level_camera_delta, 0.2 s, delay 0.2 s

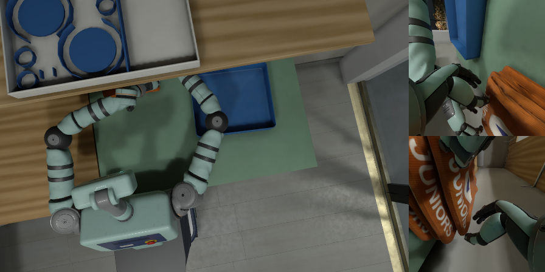R -256 1139 503, -30 68 68, -95 -24 -17, 34, tips 12 16 104, 18 63 105, 3 63 105. L -228 1141 376, -22 74 64, -98 -14 -17, 33, tips 13 -17 105, 18 -62 105, 3 -62 105. Base. Camera 1244, 0 99 11, 100 0 0

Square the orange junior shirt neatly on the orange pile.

R501512501500500502502t500499500i500501500m500500500 L501511501500499502503t500501500i500499500m500499500 B500500500
